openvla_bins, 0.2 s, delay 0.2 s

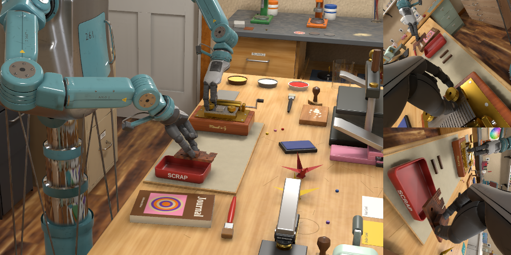R 4 58 1630, 52 84 12, 27 -29 92, 8, tips 16 30 124, 16 62 126, 7 45 63. L 61 -73 2008, -2 93 36, 24 -35 91, 15, tips 9 -27 125, 22 -68 126, 7 -45 69. Base. Camera 755, 2 -93 -36

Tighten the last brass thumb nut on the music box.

128 128 128 128 128 128 0 128 128 128 128 128 128 128 128 128 128 128 128 128 128 128 0 128 120 127 129 136 127 128 128 128 128 128 128
